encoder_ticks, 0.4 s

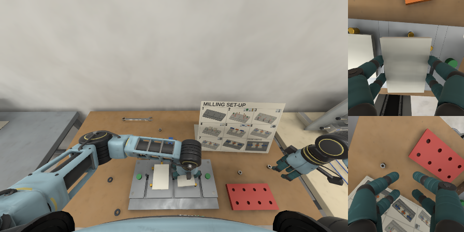R joints 103 117 -116 129 76 -83 -111, 271 -450 158, 0 0 -100, -57 82 0, 22, tips 19 -19 131, 19 19 131, -19 19 131, -19 -19 131. L joints 56 9 -91 110 -124 96 13, 275 -53 98, 1 1 -100, 6 -100 -1, 70, tips 19 43 131, 19 -43 132, -19 -43 132, -19 43 132. Torso joints 822. Base. Head 0 50. Camera 129 -3 668, 65 0 -76, 0 -100 0
3216,3384,733,3512,2917,1106,782,22,19,-19,131,19,19,131,-19,19,131,-19,-19,131,2688,2152,1013,3298,635,3135,2197,70,19,43,131,19,-43,132,-19,-43,132,-19,43,132,822,0,0,2048,2047,2614

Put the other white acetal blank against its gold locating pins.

3216,3385,732,3512,2917,1107,781,22,19,-19,131,19,19,131,-19,19,131,-19,-19,131,2673,2145,979,3274,611,3095,2161,55,19,33,131,19,-29,131,-19,-30,131,-19,30,131,822,0,0,2048,2048,2614
